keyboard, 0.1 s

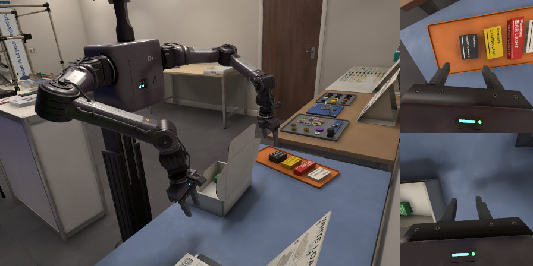R -66 559 725, 19 97 12, -55 21 -81, 40. L 305 545 1197, 17 98 10, 42 2 -91, 71. Base. Camera 675, -3 38 93, 100 7 0

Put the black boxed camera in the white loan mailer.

L> d11 f14 w3 q3
